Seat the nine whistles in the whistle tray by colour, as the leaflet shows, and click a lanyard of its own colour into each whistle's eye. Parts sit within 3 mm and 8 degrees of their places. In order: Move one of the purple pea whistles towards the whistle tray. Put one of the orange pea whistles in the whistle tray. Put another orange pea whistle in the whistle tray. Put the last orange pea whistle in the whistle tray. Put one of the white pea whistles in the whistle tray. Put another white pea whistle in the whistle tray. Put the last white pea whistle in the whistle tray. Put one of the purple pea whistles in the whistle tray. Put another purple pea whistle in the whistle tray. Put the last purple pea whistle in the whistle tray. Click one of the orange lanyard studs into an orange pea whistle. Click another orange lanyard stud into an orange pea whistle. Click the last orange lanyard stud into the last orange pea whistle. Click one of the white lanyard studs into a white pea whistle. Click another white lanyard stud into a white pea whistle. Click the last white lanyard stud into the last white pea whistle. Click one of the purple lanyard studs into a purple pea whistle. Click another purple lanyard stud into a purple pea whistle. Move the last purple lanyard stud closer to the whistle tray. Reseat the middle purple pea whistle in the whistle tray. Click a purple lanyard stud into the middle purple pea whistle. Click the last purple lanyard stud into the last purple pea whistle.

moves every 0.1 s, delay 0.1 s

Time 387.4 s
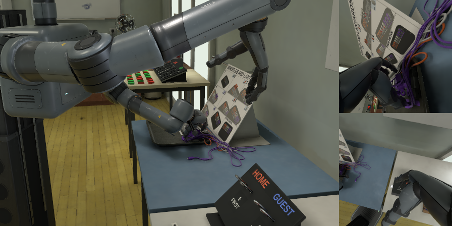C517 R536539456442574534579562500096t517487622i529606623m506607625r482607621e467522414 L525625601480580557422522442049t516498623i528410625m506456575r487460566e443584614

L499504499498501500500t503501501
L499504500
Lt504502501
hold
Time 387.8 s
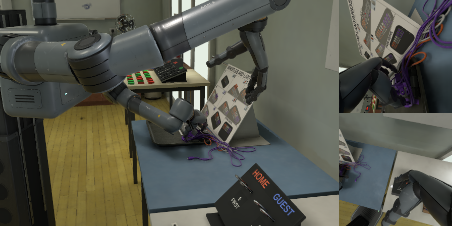C517 R536539456442574534579561500096t517487622i529606623m506607625r482607621e467522414 L525625601481581556421521442048t515497624i528410625m506456575r487460566e443584614

Lt505503500
hold
Lt505504500
Lt504501500i500502500
L499504500t502494500i499508500
Lt502500500i500501500
Lt502497500i500503500m500500498r500500499
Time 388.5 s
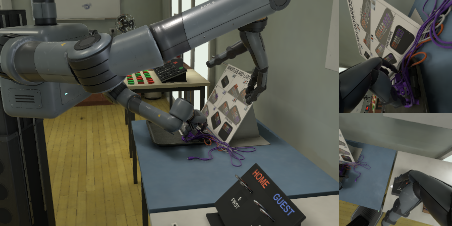C517 R536539456442574534579562500096t517487622i529606623m506607625r482607621e467522414 L525625601480581556421521442046t515496624i527412625m506456575r487460566e443584614

Lt502496500i500502500m500500497r500500497
Lt502496500i500504500
Lm500500497r500500497
Lt502497500i500503500m500500497r500499498
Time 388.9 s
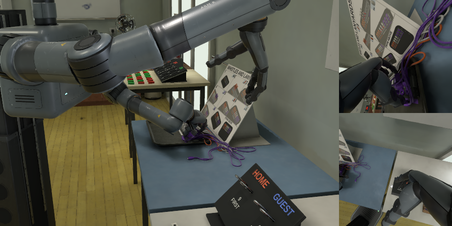C517 R536539456442574534579562500096t517487622i529606623m506607625r482607621e467522414 L525625601480581556421521442040t515492623i527416625m506456572r487460564e443584614

L499502502500499500500r500499498
L499502502499498501500t501498500i500504500
Lt501498500m500500499
L499502500
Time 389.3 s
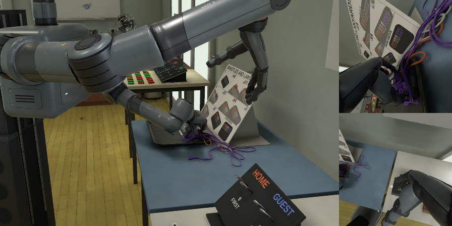C517 R536539456442574534579562500096t517487622i529606623m506607625r482607621e467522414 L525626601479581555422520441038t516490623i527416625m506456569r487459562e443585613

L498502500i500504500e501498502
L497502500
hold
L498502500
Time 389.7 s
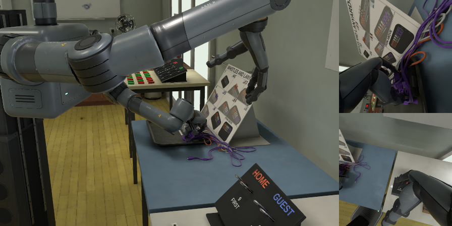C517 R536539456442574534579562500096t517487622i529606623m506607625r482607621e467522414 L524626601479581555422520441037t516489623i527415625m506456569r487459561e443584614

hold
hold
L499500500
L499499500
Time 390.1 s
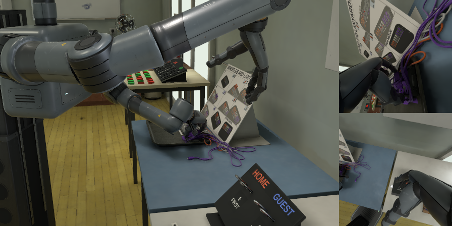C517 R536539456442574534579562500096t517487622i529606623m506607625r482607621e467522414 L524626601479581555422520441037t516489623i527415625m506456569r487459561e443584614

L499496500
L499494500
L500492500
L500491500
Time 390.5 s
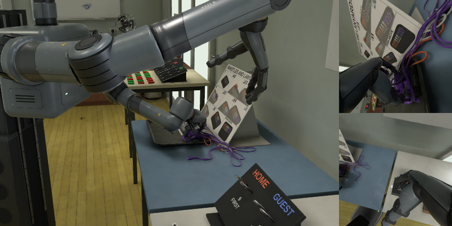C517 R537539456442574534579562500096t517487622i529606623m506607625r482607621e467522414 L524624601479581555422520441038t517490623i527416625m506456569r487459561e443584614

L500490500
L500491500
hold
L500498500
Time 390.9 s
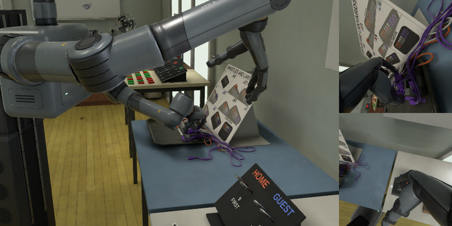C517 R537539456442574534579562500096t517487622i529606623m506607625r482607621e467522414 L524620601479581555422520441038t517491623i527417625m506456569r487459561e443583615

hold
hold
hold
L500500500499500500500
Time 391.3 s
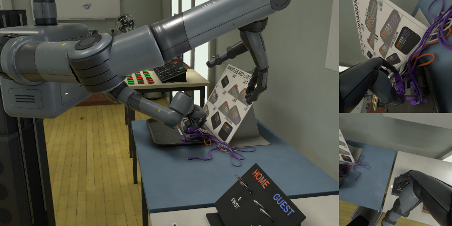C517 R537539456442574534579562500096t517487622i529606623m506607625r482607621e467522414 L524620601479581555422520441038t517491623i527417625m506456569r487459561e443583615

L500500501497502500500
L500501501494504499500
L499501502490506497500
L499501503488508496500
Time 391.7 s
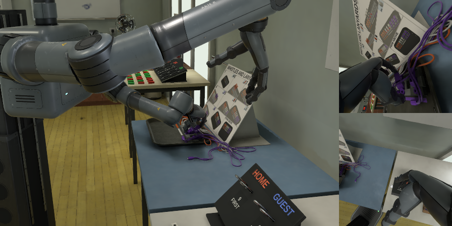C517 R537539456442574534579562500096t517487622i529606623m506607625r482607621e467522414 L524620601481584551420517442038t517491623i527417625m506456569r487459561e441583616

L499501503486510496500
L500501502486510496500e476487516
L500502502486510496500
L500502503486510496500
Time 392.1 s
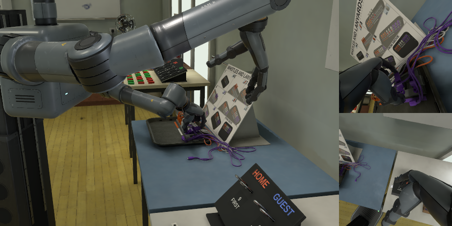C517 R536539456442574534579562500096t517487622i529606623m506607625r482607621e467522414 L524621602491592538415512449038t517491623i527417625m506456569r487459561e431579622

L500502503486510496500
L500502503486510496500
L500502503486509496500
L501502503486509497500
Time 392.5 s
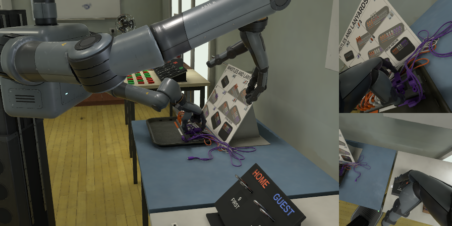C517 R536539456442574534579562500096t517487622i529606623m506607625r482607621e467522414 L525623602501599516408507463038t517491623i527417625m506456569r487459561e420573627

L501501502488508497500
L500501502491506497500
L500501502493504498500
L500501501496503498500
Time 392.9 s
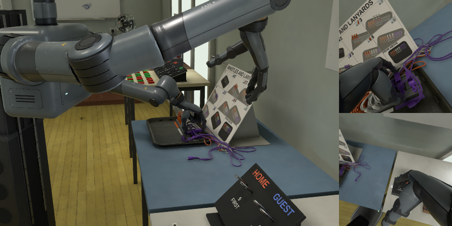C517 R537539456442574534579562500096t517487622i529606623m506607625r482607621e467522414 L525623603506600499404506472038t517491623i527417625m506456569r487459561e414570629

L500501501498501499500
hold
hold
hold
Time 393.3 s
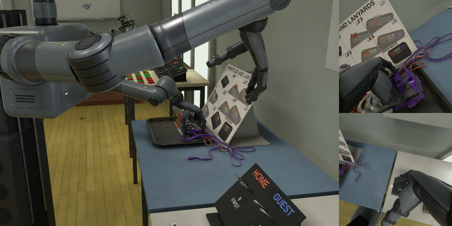C517 R537539456442574534579562500096t517487622i529606623m506607625r482607621e467522414 L526624603508599493403506475038t517491623i527417625m506456569r487459561e412569629

hold
L500501500499501500500
L500502501
L500503501
L499504501
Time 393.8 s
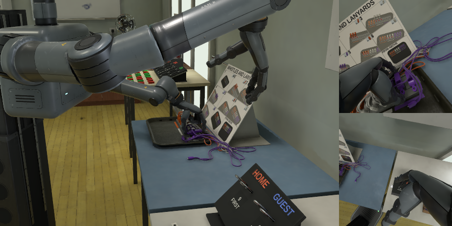C517 R536539456442574534579562500096t517487622i529606623m506607625r482607621e467522414 L526624603508599492403506476038t517491623i527417625m506456569r487459561e412569629

L500505500
L500505500499500501500
L500504500
L500503500500500502500
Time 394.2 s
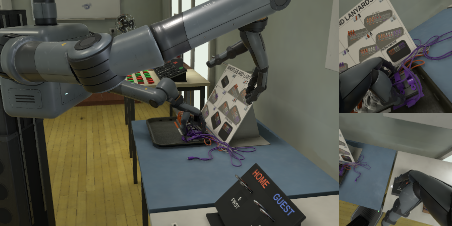C517 R536539456442574534579562500096t517487622i529606623m506607625r482607621e467522414 L525626603507599491403505475038t517491623i527417625m506456569r487459561e412569629

L500503500
L500502500
hold
L500500500
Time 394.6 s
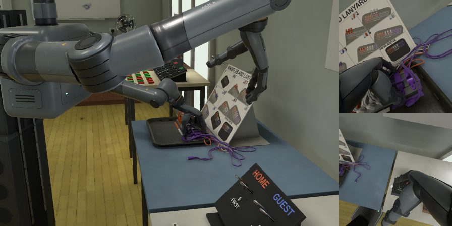C517 R537539456442574534579562500096t517487622i529606623m506607625r482607621e467522414 L526627603505599491403503475038t517491623i527417625m506456569r487459561e413569629

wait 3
Li500503500
Lt500504501i500497500m500500503r500501502
Lt500510500i501490500m500500505r500501504
Lt500512500i501488500m500500506r500501505
L499499500500500497500
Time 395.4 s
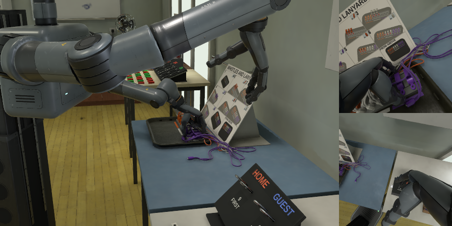C517 R536539456442574534579562500096t517487622i529606623m506607625r482607621e467522414 L526627603505599491403503475041t517493624i527416625m506456570r487459562e413569629

L499498500501500494500t500507500
L499497500501500492500t500505500
L499496500502500489500
L499496501502500488500t500500499
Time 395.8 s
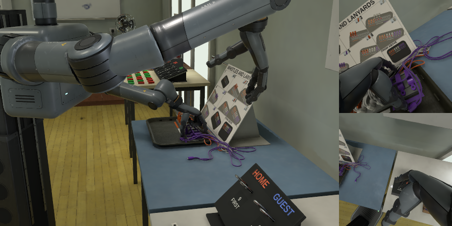C517 R536539456442574534579562500096t517487622i529606623m506607625r482607621e467522414 L526626603512599492404510476058t517505624i528405625m506456575r487460567e410571627

L499496500502500489500t500498500e482509486
L499498500501500493500t500497500
hold
hold
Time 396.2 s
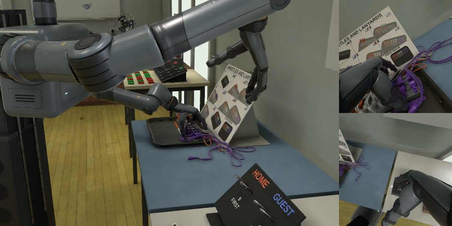C517 R536539456442574534579562500096t517487622i529606623m506607625r482607621e467522414 L526625603527596495406525476058t517505623i528405625m506456575r487460567e403575621

Lt500499500
hold
hold
L500500497506500499500t500501500
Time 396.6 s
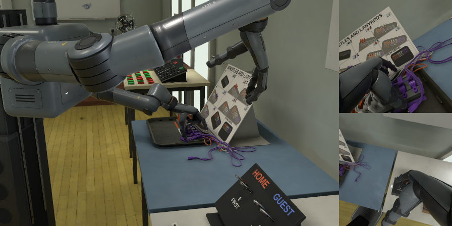C517 R537539456442574534579562500096t517487622i529606623m506607625r482607621e467522414 L526625604527596495406525476056t517503624i528405625m506456575r487460567e403575621

L501500493511500498500
L501501491513500498500
L501502491512500499500
L499503494507500499500
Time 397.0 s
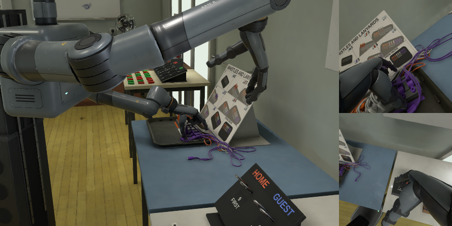C517 R536539456442574534579562500096t517487622i529606623m506607625r482607621e467522414 L526625602529595508407530480057t517504624i528405625m506456575r487460567e403579618

L497502496
L495501497
L493501498500500500500
L491501498
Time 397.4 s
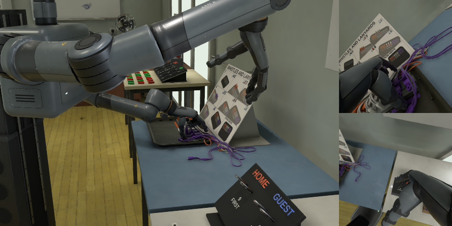C517 R536539456442574534579562500096t517487622i529606623m506607625r482607621e467522414 L525626600530595514407532482057t517504624i528405625m506456575r487460567e402581615

L491500499
L492499500
L492500500
L495500500
